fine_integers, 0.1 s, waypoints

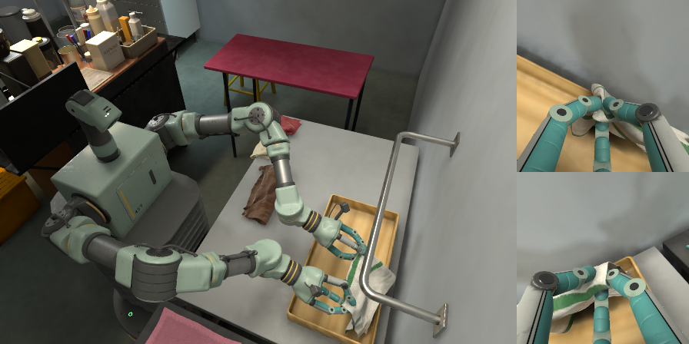R 770 -70 910, 92 0 -39, -33 -50 -80, 5, tips 0 -18 145, 3 -2 147, -9 3 146. L 770 97 912, 92 0 -38, 33 -50 80, 4, tips 0 8 146, 7 -6 147, -10 -7 146. Base. Camera 735 -446 1769, -31 61 -73, 91 41 -4
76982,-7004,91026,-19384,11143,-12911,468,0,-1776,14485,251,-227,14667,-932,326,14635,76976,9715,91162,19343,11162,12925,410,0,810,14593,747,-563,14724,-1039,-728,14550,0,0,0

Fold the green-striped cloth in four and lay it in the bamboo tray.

75193,-7000,89417,-19679,11327,-12571,700,0,-1316,14249,-1414,-779,13587,430,-230,13783,75193,9762,89567,19655,11371,12563,0,0,-43,14116,-732,433,13750,92,-3,13899,-39,-30,-1
